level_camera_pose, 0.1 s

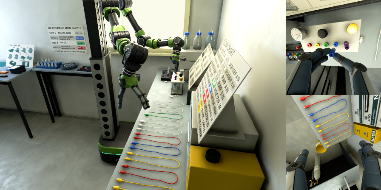R -62 434 718, 13 95 -29, 86 -26 -45, 126, tips 0 -75 146, 12 74 147, -12 74 147. L 255 561 1484, 3 98 18, -41 17 -90, 7, tips 0 7 142, 12 -14 145, -12 -20 147. Base. Camera 757, -2 47 88, 100 3 0
R484609430513595471586474455126t500500500i500500500m500500500 L564640621503598518459517410007t500500500i500500500m500500500 B500500500

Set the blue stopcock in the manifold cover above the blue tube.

R485609430 L564641620503598517461517409000t500494497i500509497
